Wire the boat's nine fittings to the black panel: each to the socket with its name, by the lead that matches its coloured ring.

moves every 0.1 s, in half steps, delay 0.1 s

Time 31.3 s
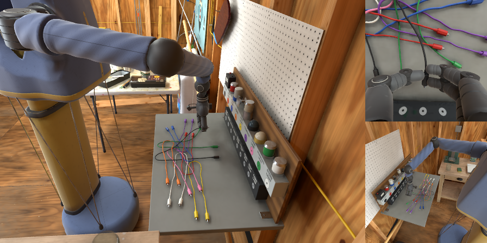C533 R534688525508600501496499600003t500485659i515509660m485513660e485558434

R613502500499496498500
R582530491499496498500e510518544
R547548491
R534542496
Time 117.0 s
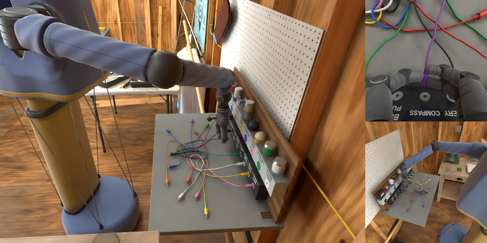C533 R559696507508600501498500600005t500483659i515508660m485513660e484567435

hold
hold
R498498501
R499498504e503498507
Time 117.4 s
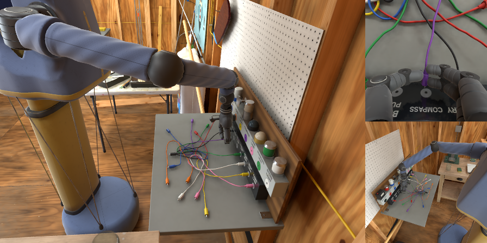C533 R562696507509600500498500600005t500483659i515508660m485513660e484568436

R507498506500496498500
R515496508500490498500
R515494506500492500500
R511496505500496500500
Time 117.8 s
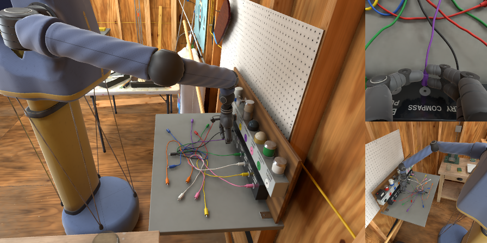C533 R563696508510599501495500600005t500483659i515508660m485513660e485567438

R510498502t500504498i500497499m500497499
R510496500
R508496502t500505498i500495498
hold
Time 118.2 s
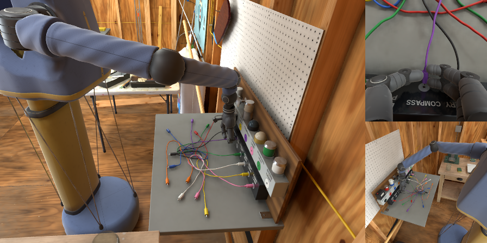C533 R566696508510600501493500600006t500483659i515509661m485513660e485567439

R500498502t500506497i500494497m500496498
hold
R498498501
R485498501t500507496i500493496m500495498
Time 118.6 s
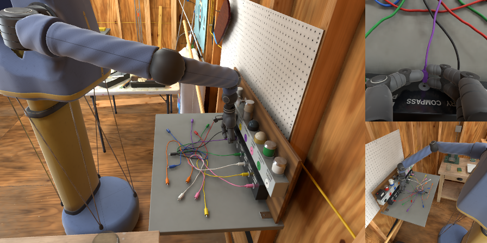C533 R566696508510600501493500600006t500483659i515509661m485513660e485567440

R474500498t500508495i500492495m500494497
R472514487499502504500t500509495
R476528478499504506500i500491495m500493497
R485534478501504506500t500510495
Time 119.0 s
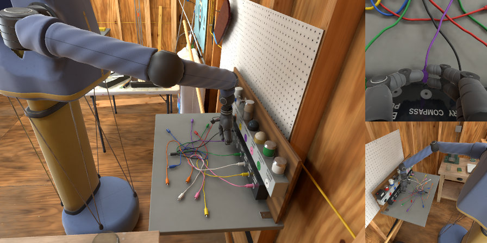C533 R562698506508600501494500600005t500483659i515509661m485513660e484568437

R492532482501504506500t500510494m500492496
R496528491
R499520498t500508495i500492496m500494497
R498510501t500503499i500497499m500498499
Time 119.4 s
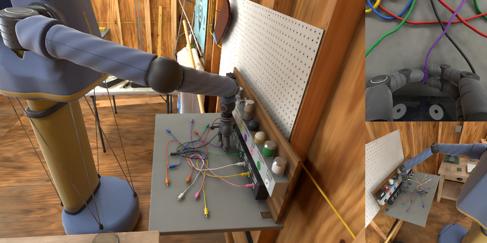C533 R560706502505600501496499600005t500483659i515509661m485513660e483573436

R498502501t500499500i500501500m500501500
Rt500498500i500503500m500502500
Rt500496500i500504500m500504500
Rt500495500i500505500m500505500
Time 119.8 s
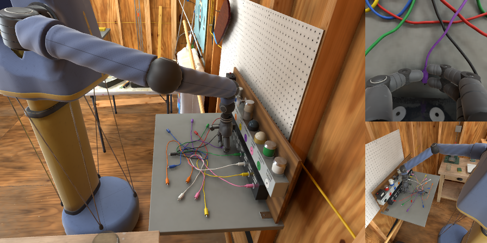C533 R560706502505600501496500600008t500482659i515510661m485514660e483574436

Rt500492500i500512499m500507500
Rt500496499i500509499m500505500
Rt500499500
Rt500502500i500502500
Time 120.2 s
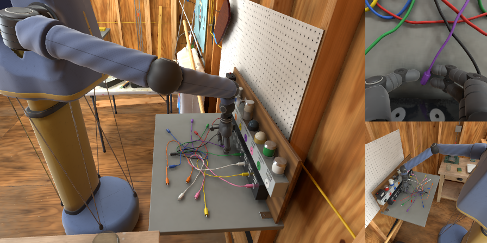C533 R560707502505600501496500600023t500475659i515520660m485520660e483574436

hold
hold
R498500501
R495500503
R491502502e503500505
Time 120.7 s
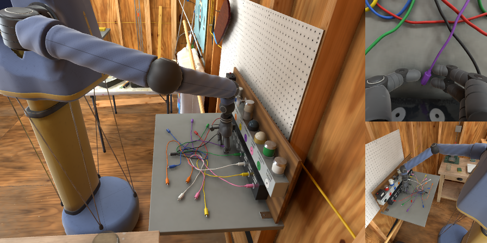C533 R560707502505600501496499600021t500477659i515521660m485521660e483574436

R489502502
R491502502
R494502501
R496502501
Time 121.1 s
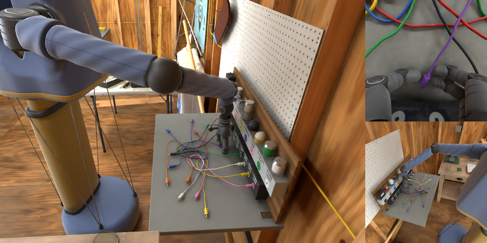C533 R559707502505600501496500600021t500477659i515521660m485521660e483573436

hold
hold
R499500504500512502500
R501498504499522506500i500500501
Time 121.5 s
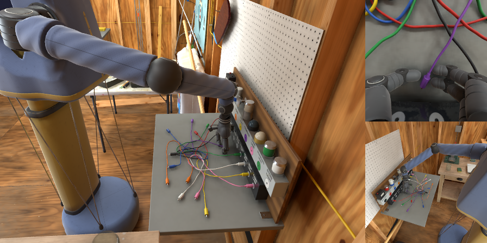C533 R558707502505600501496500600021t500478658i515521659m485521660e483573436

R503498505501528506500
R503498507501532506500
R503500505501532506500
R503502505501528506500
